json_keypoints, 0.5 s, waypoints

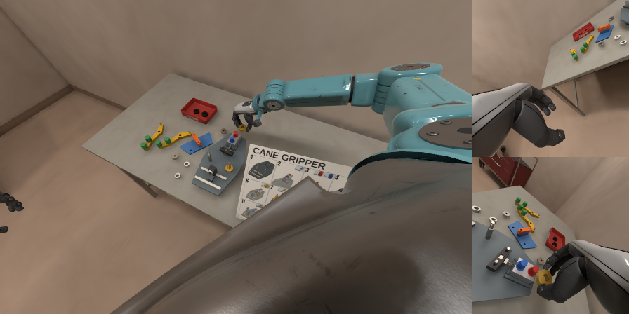R 494 -333 898, 1 0 -100, 96 27 1, 25, tips 15 24 124, 25 64 125, 7 64 125. L 538 415 942, 0 0 -100, -89 46 0, 40, tips 15 -20 124, 24 -74 125, 6 -74 125. Base. Head -34 57. Camera 102 -39 1426, 45 -30 -84, -55 -83 0
{"right": {"points": [493.0, -332.7, 1018.1, 471.9, -338.8, 898.0, 515.5, -326.7, 898.2], "thumb": [14.7, 23.9, 124.2], "index": [24.6, 64.2, 125.2], "middle": [6.7, 64.1, 124.9]}, "left": {"points": [537.6, 414.6, 1062.0, 511.1, 428.3, 942.0, 564.0, 400.8, 942.0], "thumb": [14.6, -19.7, 124.3], "index": [23.9, -74.2, 125.0], "middle": [6.5, -74.4, 125.2]}, "base": [0.0, 0.0, 0.000], "head": [-0.586, 1.001]}

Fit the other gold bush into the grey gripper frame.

{"right": {"points": [502.5, -230.8, 1025.8, 491.8, -241.5, 905.8, 512.6, -219.2, 905.8], "thumb": [16.7, 40.7, 120.2], "index": [23.0, 56.0, 123.0], "middle": [6.3, 57.8, 122.6]}, "left": {"points": [537.5, 414.9, 1061.7, 511.1, 428.5, 941.7, 563.7, 401.1, 941.7], "thumb": [14.7, -18.9, 124.4], "index": [23.8, -74.3, 125.0], "middle": [6.4, -73.7, 125.1]}, "base": [0.0, 0.1, 0.000], "head": [-0.583, 1.001]}
